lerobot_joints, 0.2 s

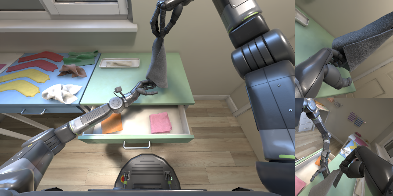R joints 103 14 -57 42 122 -105 -58, 543 -56 1110, -20 22 -96, -25 93 26, 0, tips 10 45 123, 19 51 126, 4 62 124, -13 52 122, -28 54 109. L joints 41 34 -61 100 123 2 12, 504 -41 858, 0 -100 -1, -100 0 0, 50, tips 15 -14 124, 21 -79 125, 4 -79 125, -13 -79 121, -27 -81 110. Torso joints 215. Base. Head 0 48. Camera 130 0 1291, 58 0 -82, 0 -100 0
{"right_j1.pos": 103.1, "right_j2.pos": 13.9, "right_j3.pos": -56.6, "right_j4.pos": 41.8, "right_j5.pos": 122.2, "right_j6.pos": -105.2, "right_j7.pos": -57.6, "right_grip.pos": 0, "right_thumb_x.pos": 9.9, "right_thumb_y.pos": 45.3, "right_thumb_z.pos": 123.0, "right_index_x.pos": 19.1, "right_index_y.pos": 50.6, "right_index_z.pos": 125.6, "right_middle_x.pos": 3.7, "right_middle_y.pos": 62.2, "right_middle_z.pos": 123.5, "right_ring_x.pos": -12.6, "right_ring_y.pos": 51.9, "right_ring_z.pos": 122.1, "right_little_x.pos": -27.6, "right_little_y.pos": 54.0, "right_little_z.pos": 109.3, "left_j1.pos": 40.9, "left_j2.pos": 33.8, "left_j3.pos": -61.1, "left_j4.pos": 100.1, "left_j5.pos": 122.9, "left_j6.pos": 1.6, "left_j7.pos": 12.4, "left_grip.pos": 52, "left_thumb_x.pos": 14.9, "left_thumb_y.pos": -14.4, "left_thumb_z.pos": 124.3, "left_index_x.pos": 21.0, "left_index_y.pos": -79.0, "left_index_z.pos": 125.5, "left_middle_x.pos": 4.0, "left_middle_y.pos": -79.0, "left_middle_z.pos": 125.4, "left_ring_x.pos": -12.6, "left_ring_y.pos": -79.4, "left_ring_z.pos": 121.5, "left_little_x.pos": -27.5, "left_little_y.pos": -81.5, "left_little_z.pos": 109.5, "t1.pos": 215.3, "forward.pos": 0.0, "left.pos": 0.0, "turn_left.pos": 0.0, "pan.pos": 0.0, "tilt.pos": 47.9}

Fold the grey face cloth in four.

{"right_j1.pos": 103.1, "right_j2.pos": 13.8, "right_j3.pos": -56.6, "right_j4.pos": 41.8, "right_j5.pos": 122.2, "right_j6.pos": -105.3, "right_j7.pos": -57.6, "right_grip.pos": 0, "right_thumb_x.pos": 16.9, "right_thumb_y.pos": 62.6, "right_thumb_z.pos": 115.5, "right_index_x.pos": 19.3, "right_index_y.pos": 37.2, "right_index_z.pos": 120.5, "right_middle_x.pos": 3.7, "right_middle_y.pos": 61.2, "right_middle_z.pos": 123.2, "right_ring_x.pos": -12.6, "right_ring_y.pos": 51.8, "right_ring_z.pos": 122.0, "right_little_x.pos": -27.7, "right_little_y.pos": 54.1, "right_little_z.pos": 109.3, "left_j1.pos": 41.4, "left_j2.pos": 34.0, "left_j3.pos": -61.6, "left_j4.pos": 100.4, "left_j5.pos": 123.1, "left_j6.pos": 2.0, "left_j7.pos": 12.6, "left_grip.pos": 52, "left_thumb_x.pos": 15.1, "left_thumb_y.pos": -14.4, "left_thumb_z.pos": 124.3, "left_index_x.pos": 21.0, "left_index_y.pos": -79.2, "left_index_z.pos": 125.5, "left_middle_x.pos": 4.1, "left_middle_y.pos": -78.8, "left_middle_z.pos": 125.3, "left_ring_x.pos": -12.6, "left_ring_y.pos": -79.4, "left_ring_z.pos": 121.5, "left_little_x.pos": -27.5, "left_little_y.pos": -81.4, "left_little_z.pos": 109.5, "t1.pos": 215.4, "forward.pos": 0.0, "left.pos": 0.0, "turn_left.pos": 0.0, "pan.pos": -0.1, "tilt.pos": 48.0}
